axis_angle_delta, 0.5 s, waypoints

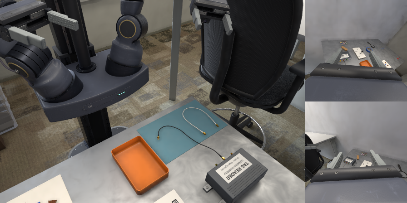R 372 -150 471, 85 50 -15, 51 -86 2, 84. L 422 269 390, 79 -55 -26, -51 -84 21, 86. Base. Camera 835 -236 662, -62 42 -66, 58 82 -2

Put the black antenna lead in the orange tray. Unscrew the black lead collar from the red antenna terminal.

right position: 5.4 8.5 -7.2; rotation: 0.35 0.93 -0.11 15.6; gripper: 7.2
left position: 5.1 -0.7 -6.9; rotation: 0.02 1.00 0.10 15.4; gripper: 7.3
base: 0.0 0.0 0.0
